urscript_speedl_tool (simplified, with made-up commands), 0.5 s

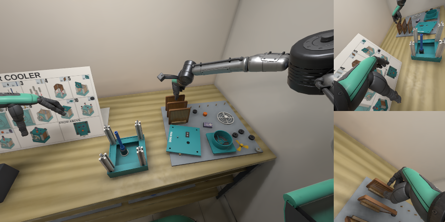R 53 436 557, 0 100 0, -16 0 99, 9, tips 15 30 125, 15 63 125, 6 44 75, -10 40 66, -21 39 60. L -424 358 302, 14 98 -10, -59 0 -80, 96, tips 15 12 123, 21 -106 124, 4 -106 125, -13 -107 122, -28 -104 102. Base. Head -14 41. Camera 550, 1 70 71, 100 -1 0

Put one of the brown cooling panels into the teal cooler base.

right: speedl(in_tool([0.001, 0.001, 0.001, 0.00, 0.00, 0.00]), a=5)
right: rq_move(254)
right: set_thumb([0.000, 0.012, 0.002])
right: set_index([0.001, -0.010, 0.001])
right: set_middle([0.000, 0.000, 0.000])
right: set_ring([0.000, 0.000, 0.000])
right: set_little([0.000, 0.000, 0.000])
left: speedl(in_tool([0.000, 0.000, 0.000, 0.00, 0.00, 0.00]), a=5)
left: rq_move(0)
left: set_thumb([0.000, 0.000, 0.000])
left: set_index([0.000, 0.000, 0.000])
left: set_middle([0.000, 0.000, 0.000])
left: set_ring([0.000, 0.000, 0.000])
left: set_little([0.000, 0.000, 0.000])
set_base([0.000, 0.000, 0.000])
set_head([0.00, 0.00])
